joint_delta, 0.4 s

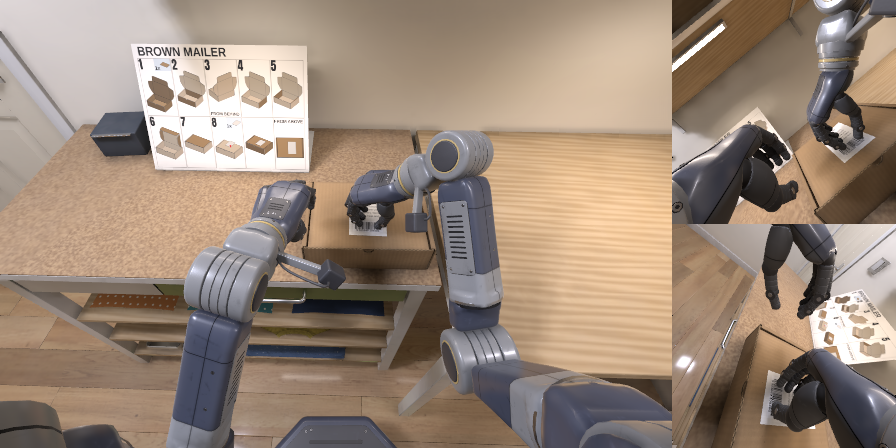R joints 0 37 -9 97 35 -103 -45, 498 -66 894, 12 -4 -99, 37 93 0, 20, tips 14 29 124, 21 64 125, 4 64 125, -13 65 122, -27 67 109. L joints -49 10 22 130 -16 -73 7, 459 55 955, 49 -10 -86, -84 19 -50, 30, tips 15 -24 124, 21 -69 125, 4 -69 125, -13 -69 122, -28 -71 109. Torso joints 515. Base. Head 0 51. Camera 109 0 1371, 63 0 -78, 0 -100 0

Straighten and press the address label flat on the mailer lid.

R501493499492498512492501t500500500i500500500l500501500 L690621640477810331193499t500500500i500500500m500500500r500500500l500500500 B500500500 E500499
